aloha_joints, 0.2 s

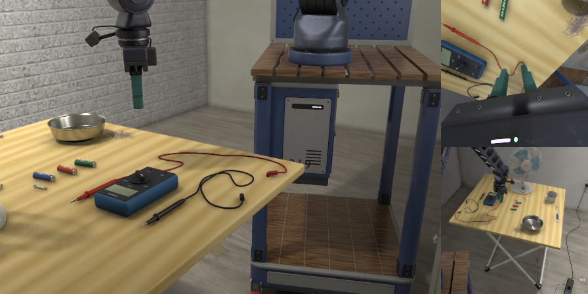R joints 21 41 -16 102 17 39 21, 750 -468 143, -1 0 -100, -92 -40 0, 28. Camera 1673 -101 387, -92 -18 -34, -19 98 -1
[0.358, 0.722, -0.278, 1.780, 0.289, 0.685, 0.367, 0.26]

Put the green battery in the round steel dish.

[0.392, 0.826, -0.315, 1.643, 0.354, 0.727, 0.494, 0.26]
